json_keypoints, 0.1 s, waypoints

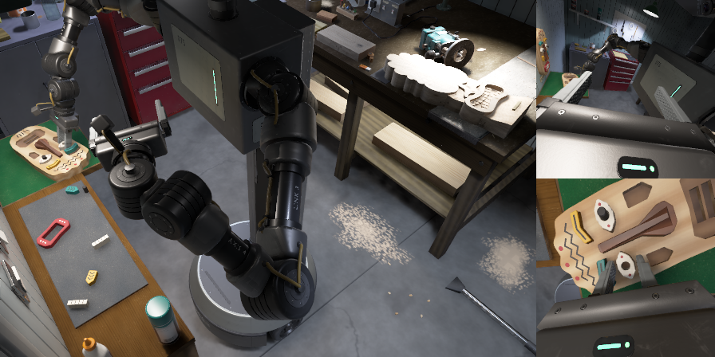R 432 -518 46, 34 5 -94, 14 -99 0, 37. L 359 131 549, -35 -94 -7, -93 34 12, 110. Base. Camera 534 790 1056, -42 -53 -74, -79 61 0
{"right": {"points": [391.7, -523.6, 159.2, 428.4, -489.5, 46.5, 436.6, -545.8, 46.5]}, "left": {"points": [401.1, 242.9, 557.0, 298.7, 152.7, 556.7, 420.0, 108.8, 540.7]}, "base": [0.0, 0.0, 0.000]}

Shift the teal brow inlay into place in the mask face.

{"right": {"points": [392.1, -522.9, 169.3, 428.9, -489.4, 56.5, 436.2, -545.8, 56.5]}, "left": {"points": [400.8, 243.4, 557.8, 298.4, 153.2, 557.5, 419.7, 109.3, 541.5]}, "base": [-0.1, 0.0, -0.001]}
